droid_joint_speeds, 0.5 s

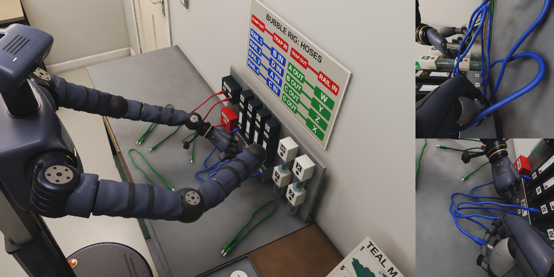R joints 68 21 -73 48 90 -72 -45, 623 -145 77, -23 -19 -96, 33 91 -26, 0, tips 18 36 106, 19 56 108, 6 45 62, -10 43 56, -22 41 51. L joints 46 13 -53 49 104 -26 -118, 716 24 38, 73 -16 -67, 0 97 -23, 0, tips 15 -39 125, 17 -54 126, 6 -45 63, -10 -43 56, -22 -42 51. Torso joints 791. Base. Camera 170 -858 1157, 30 64 -71, 90 -43 0

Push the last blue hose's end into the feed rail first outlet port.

[0.00, -0.01, 0.00, -0.01, 0.00, 0.00, -0.01, 1.00, 0.000, 0.000, 0.000, 0.000, 0.000, 0.000, 0.000, 0.000, 0.000, 0.000, 0.000, 0.000, 0.000, 0.000, 0.000, 0.02, -0.04, 0.03, -0.07, 0.02, -0.02, -0.05, 1.00, 0.000, 0.000, 0.000, 0.000, 0.000, 0.000, 0.000, -0.002, -0.002, 0.000, 0.000, 0.000, 0.000, 0.000, 0.000, 0.000, 0.000, 0.000, 0.000]
